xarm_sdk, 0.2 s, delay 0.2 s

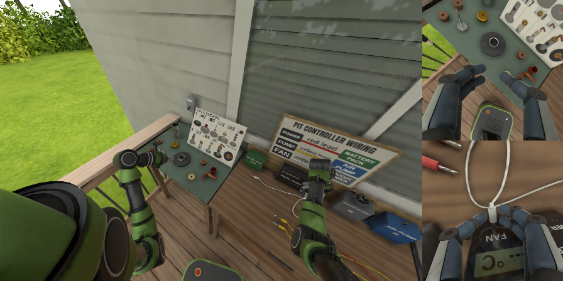R 598 -409 56, 3 12 -99, 34 93 12, 20, tips 0 -19 145, 12 19 146, -12 18 146. L 498 369 233, 57 8 -82, 30 -95 12, 23, tips 0 20 145, 12 -20 147, -12 -20 147. Base. Head 15 44. Camera 113 21 829, 69 19 -70, 26 -97 0
right.set_servo_cartesian([598.2, -408.7, 56.0, 173.1, -1.0, 159.9])
right.set_gripper_position(136)
right.move_thumb(0.0, -18.7, 144.7)
right.move_index(11.5, 18.6, 146.1)
right.move_middle(-11.5, 18.4, 145.9)
left.set_servo_cartesian([497.6, 368.8, 232.9, 171.8, -34.5, 22.5])
left.set_gripper_position(156)
left.move_thumb(0.0, 20.5, 145.1)
left.move_index(11.5, -19.8, 146.6)
left.move_middle(-11.5, -19.8, 146.6)
base.move(0.0, 0.0, 0.0)
head.move(15.1, 44.1)

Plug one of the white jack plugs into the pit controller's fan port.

right.set_servo_cartesian([590.0, -405.1, 52.2, 173.1, -1.0, 159.9])
right.set_gripper_position(95)
right.move_thumb(0.0, -15.7, 145.7)
right.move_index(11.5, 14.6, 147.1)
right.move_middle(-11.5, 15.4, 146.9)
left.set_servo_cartesian([497.7, 368.8, 232.8, 171.7, -34.5, 22.5])
left.set_gripper_position(157)
left.move_thumb(0.0, 20.7, 145.2)
left.move_index(11.5, -20.0, 146.1)
left.move_middle(-11.5, -20.0, 146.1)
base.move(-0.1, 0.0, 0.0)
